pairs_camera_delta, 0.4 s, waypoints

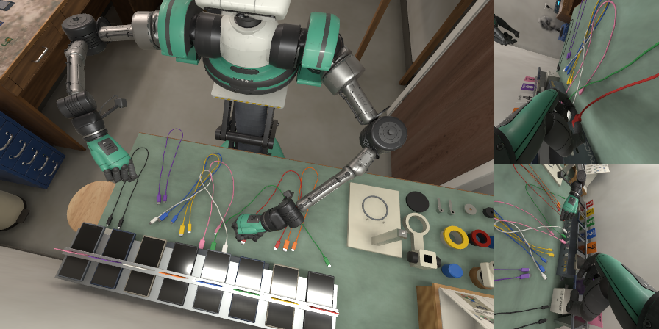R -362 33 729, -22 66 71, 80 54 -26, 14, tips 17 26 107, 17 67 108, 6 43 74, -10 40 66, -21 39 60. L -9 242 830, -19 78 60, 93 33 -14, 4, tips 17 -33 107, 18 -59 108, 6 -45 63, -10 -42 57, -22 -41 51. Base. Camera 909, 0 -42 -91

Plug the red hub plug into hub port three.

R: position x=+0 y=+0 z=+0 thumb thumb_x=+0 thumb_y=+0 thumb_z=+0 index index_x=+0 index_y=+0 index_z=+0 middle middle_x=+0 middle_y=+0 middle_z=+0 ring ring_x=+0 ring_y=+0 ring_z=+0 little little_x=+0 little_y=+0 little_z=+0 | L: position x=-19 y=+30 z=+8 rotation rx=+1.4 ry=-0.5 rz=-3.3 grip=-4 thumb thumb_x=+0 thumb_y=-6 thumb_z=-3 index index_x=+1 index_y=+8 index_z=-4 middle middle_x=+0 middle_y=+0 middle_z=+0 ring ring_x=-1 ring_y=-2 ring_z=-1 little little_x=+0 little_y=-1 little_z=-1 | base forward=+0 left=+0 turn_left=+0.0
